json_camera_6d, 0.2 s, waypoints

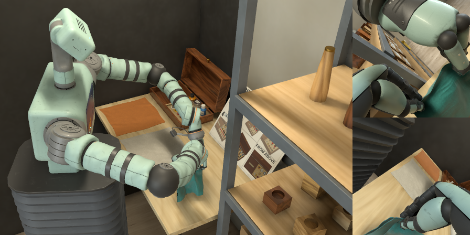R 7 215 1527, 0 81 59, -45 -53 72, 0, tips 9 31 105, 17 39 105, 3 42 106. L 88 193 1556, 0 81 59, -44 -53 72, 0, tips 13 -29 105, 18 -40 105, 4 -42 105. Base. Camera 1218, 0 -81 -59
{"right": {"position": [0.007, 0.215, 1.527], "rotation": [-0.895, 0.261, -0.362, -0.446, -0.529, 0.722], "gripper": 0.000, "thumb": [0.009, 0.031, 0.105], "index": [0.017, 0.039, 0.105], "middle": [0.003, 0.042, 0.106]}, "left": {"position": [0.088, 0.193, 1.556], "rotation": [-0.896, 0.262, -0.359, -0.444, -0.530, 0.722], "gripper": 0.000, "thumb": [0.013, -0.029, 0.105], "index": [0.018, -0.040, 0.105], "middle": [0.004, -0.042, 0.105]}, "base": [0.000, 0.000, 0.000]}

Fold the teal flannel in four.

{"right": {"position": [0.012, 0.210, 1.511], "rotation": [-0.901, 0.249, -0.356, -0.434, -0.534, 0.725], "gripper": 0.000, "thumb": [0.016, 0.063, 0.090], "index": [0.016, 0.023, 0.096], "middle": [0.004, 0.031, 0.100]}, "left": {"position": [0.094, 0.187, 1.540], "rotation": [-0.892, 0.258, -0.371, -0.452, -0.523, 0.723], "gripper": 0.000, "thumb": [0.016, -0.060, 0.091], "index": [0.015, -0.024, 0.097], "middle": [0.004, -0.032, 0.100]}, "base": [0.000, 0.000, 0.000]}
